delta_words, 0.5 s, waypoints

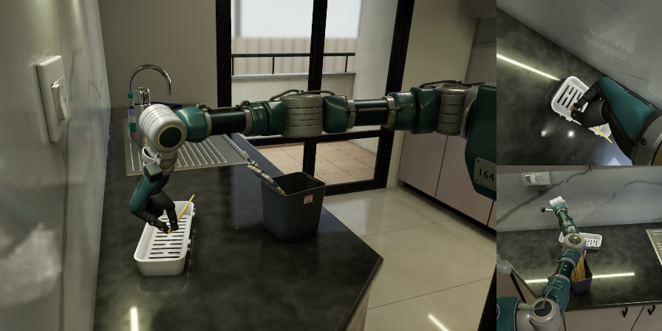R -164 388 676, 43 88 20, -90 43 2, 0, tips 17 35 124, 17 52 126, 6 45 63, -10 43 56, -22 42 51. Camera 483, 0 35 94, 100 -1 0

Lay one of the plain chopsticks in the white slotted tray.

R left 1 down 19 near 7 tipnear 3 ccw 8t501513496i501495497m500500500r500500500l500500501
